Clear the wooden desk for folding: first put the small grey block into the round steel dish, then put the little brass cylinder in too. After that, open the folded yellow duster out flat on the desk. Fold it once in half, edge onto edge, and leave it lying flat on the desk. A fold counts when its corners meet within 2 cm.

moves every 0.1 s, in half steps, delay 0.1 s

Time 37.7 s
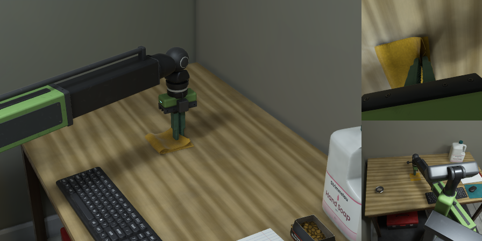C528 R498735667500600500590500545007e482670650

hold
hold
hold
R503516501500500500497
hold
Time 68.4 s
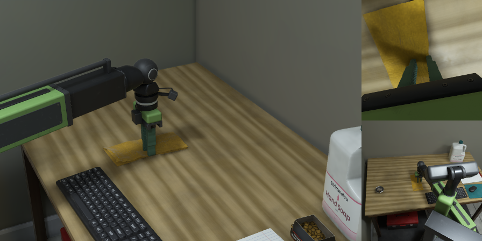C528 R476736647500600499544499410024e460671630

R495514515
R495514515501500502492
R497516514501500502492
R497516511501500502495
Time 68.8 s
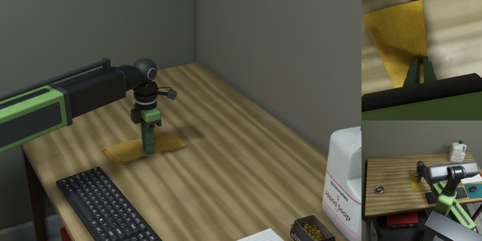C528 R475736648500600499544499410009e460671631

hold
hold
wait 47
R500510504
R500496504e478482502
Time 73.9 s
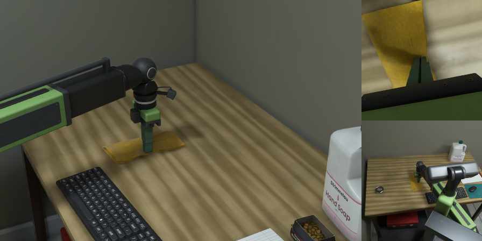C528 R475736649500600499544499410002e459671632

R500480504e478464502
R501464502e478452502
R500464500e478450502
R503524501e480484503
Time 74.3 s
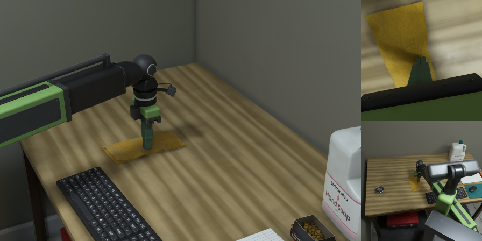C528 R474732649500600500544500410000e459667632

Re480522503
hold
hold
hold
